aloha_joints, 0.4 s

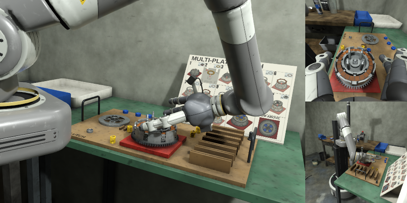R joints 33 55 17 95 0 101 -91, 496 29 96, -36 85 -39, 92 39 0, 143, tips 0 -85 176, 30 118 163, 0 82 178, -30 121 161. Torso joints 782. Camera -69 -545 360, 66 71 -25, 74 -66 7
[0.584, 0.954, 0.289, 1.661, 0.007, 1.770, -1.594, 0.94, 0.000, -0.085, 0.176, 0.030, 0.118, 0.163, 0.000, 0.082, 0.178, -0.030, 0.121, 0.161, 0.782]

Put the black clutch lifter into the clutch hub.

[0.596, 0.901, 0.305, 1.675, -0.008, 1.813, -1.586, 0.94, 0.000, -0.084, 0.176, 0.030, 0.123, 0.158, 0.000, 0.082, 0.178, -0.030, 0.125, 0.158, 0.782]
